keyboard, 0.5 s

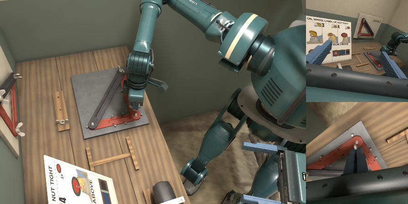R 10 777 558, -1 100 0, -3 0 -100, 4. L 257 541 228, -98 9 20, 19 -4 98, 110. Base. Camera 1679, 7 80 59, 100 -9 0

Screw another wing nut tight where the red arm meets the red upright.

R> d4 f24 s1 x4
